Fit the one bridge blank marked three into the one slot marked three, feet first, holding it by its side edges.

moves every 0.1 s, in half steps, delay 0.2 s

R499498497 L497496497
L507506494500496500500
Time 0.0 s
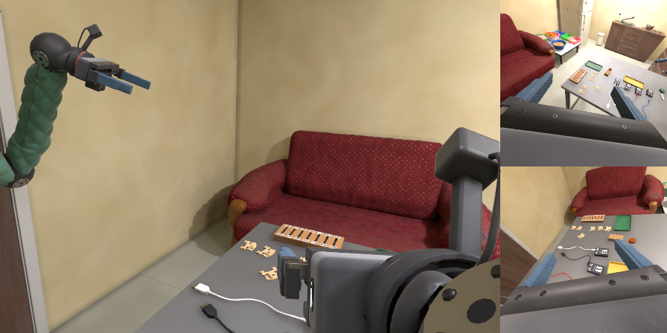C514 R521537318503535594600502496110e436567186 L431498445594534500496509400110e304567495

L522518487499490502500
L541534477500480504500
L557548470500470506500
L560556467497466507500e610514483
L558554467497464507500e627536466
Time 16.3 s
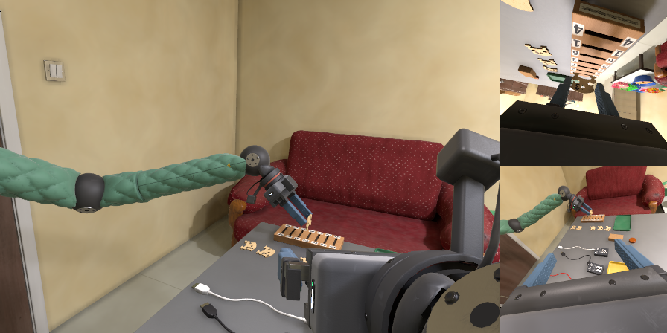C514 R521537317503535593600502496110e436567186 L540583447567567468544499590045e379574466

L499510504
hold
hold
hold
hold
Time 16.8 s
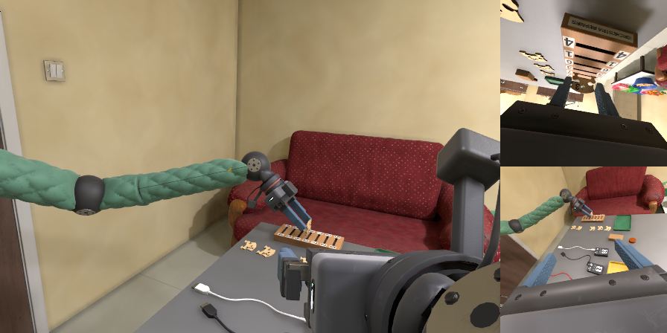C514 R521537317503535593600502496110e436567186 L540587449567567468544499590045e379575465

hold
hold
hold
L498496499
L499496497
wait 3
L501500498
L503504497
L503506497
hold
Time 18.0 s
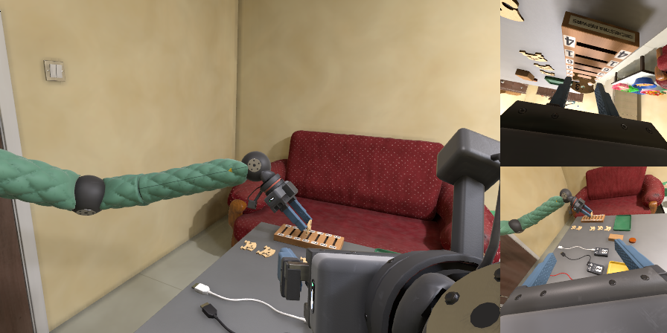C514 R521537317503535593600502496110e436567186 L540588448567567468544499590045e379575465

hold
hold
hold
L498498499
hold
hold
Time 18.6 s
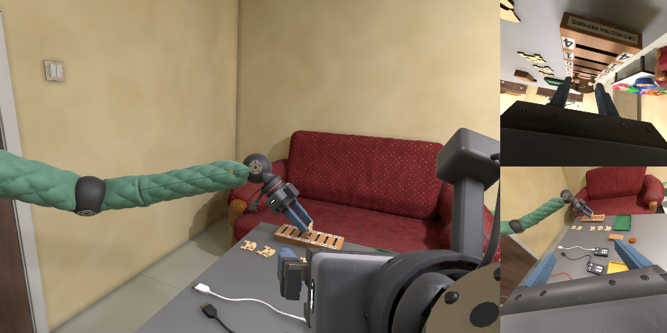C514 R521537317503535593600502496110e436567186 L541589448567567468544499590045e379575465

hold
L497498501
hold
L497498501
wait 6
L496498500
L496500500
L498500499
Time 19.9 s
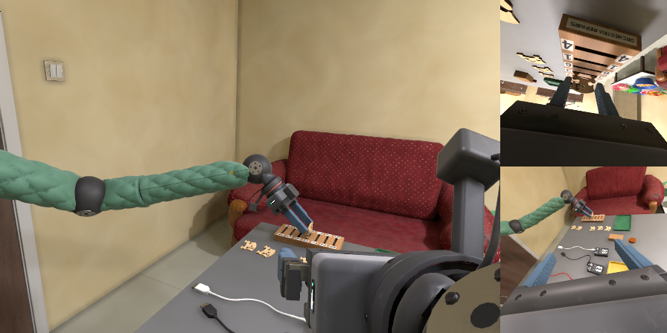C514 R521537317503535593600502496110e436567186 L541589448567567468544499590045e379575465

L498500499
L498500499
hold
hold
hold
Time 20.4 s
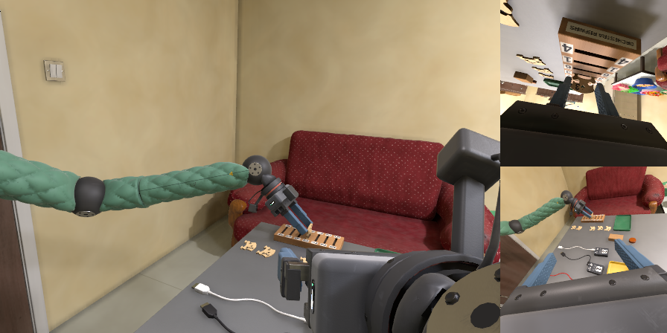C514 R521537317503535593600502496110e436567186 L541590448567567468544499590045e379576464

hold
L497500501
L497506501
L498508499
L498506499
L498504499
L498502499
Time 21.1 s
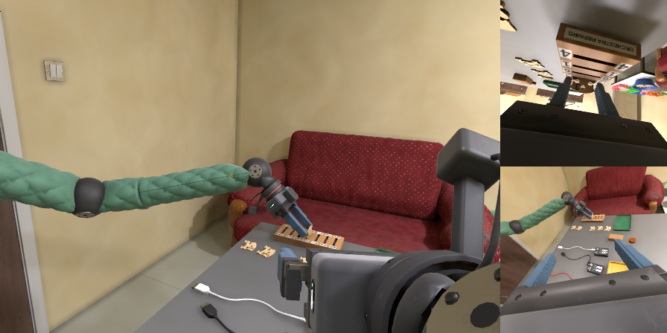C514 R521537317503535593600502496110e436567186 L541592448567567468544499590045e379576464

hold
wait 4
L497498501500500500517
hold
hold
hold
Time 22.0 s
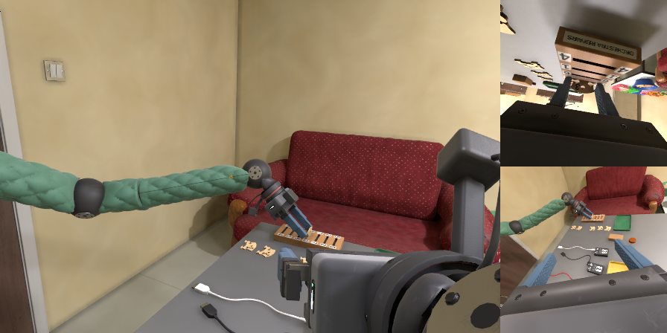C514 R521537317503535593600502496110e436567186 L541593448567567468544499590045e379577464

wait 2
L498492499
L496486499
L493474502
L490462505
L482450508
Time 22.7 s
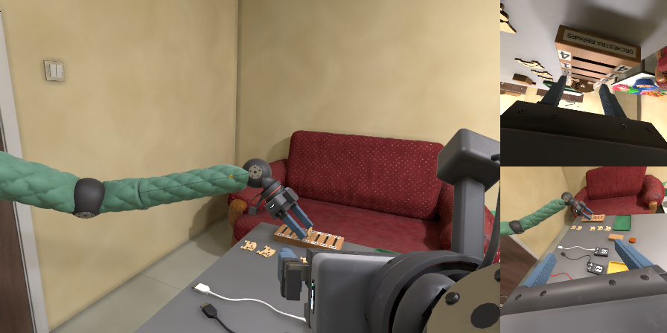C514 R521537317503535593600502496110e436567186 L541592448567567468544499590062e379577464

L471440514
L460438521
L451440522
L451452522
L459462518
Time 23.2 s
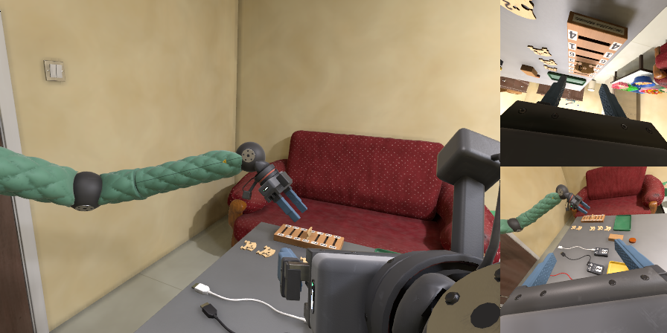C514 R521537317503535593600502496110e436567186 L535579451567567468544499590062e375573470

L471474514
L481482510
L488490504
L494494500
hold
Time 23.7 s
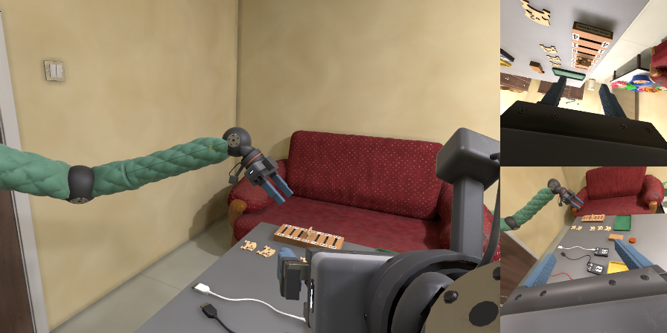C514 R521537318503535593600502496110e436567186 L526571456567567468544499590062e367570476

hold
L498496499
hold
L498496499
hold
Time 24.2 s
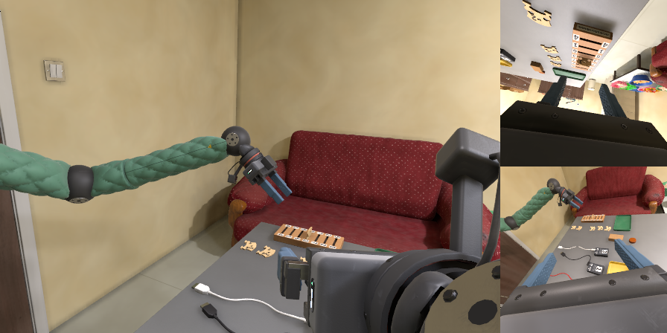C514 R521537318503535593600502496110e436567186 L525571456567567468544499590062e367570476

hold
hold
hold
hold
hold
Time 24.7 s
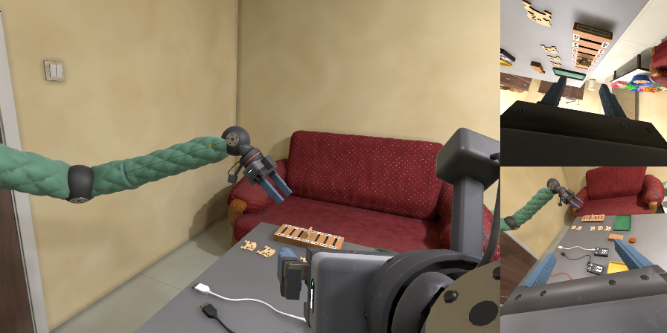C514 R521537318503535593600502496110e436567186 L525571456567567468544499590062e367570476

done
